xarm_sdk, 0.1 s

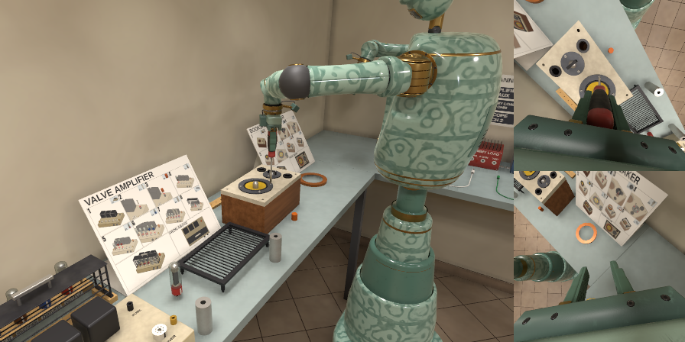R 404 -390 394, 24 38 -89, 83 -55 -1, 40. L 455 249 296, 1 0 -100, -65 76 0, 29. Base. Camera -181 1318 735, 50 -77 -40, -84 -55 0
right.set_servo_cartesian([404.4, -390.2, 393.7, -179.3, -26.5, 56.0])
right.set_gripper_position(306)
left.set_servo_cartesian([455.1, 248.7, 295.7, -179.8, 0.4, -139.6])
left.set_gripper_position(222)
base.move(0.0, 0.0, 0.0)

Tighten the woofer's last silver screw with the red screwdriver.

right.set_servo_cartesian([404.3, -390.2, 393.7, -179.3, -26.5, 56.0])
left.set_servo_cartesian([455.1, 249.5, 291.3, -179.8, 0.4, -150.1])
left.set_gripper_position(4)
base.move(0.0, 0.1, 0.0)
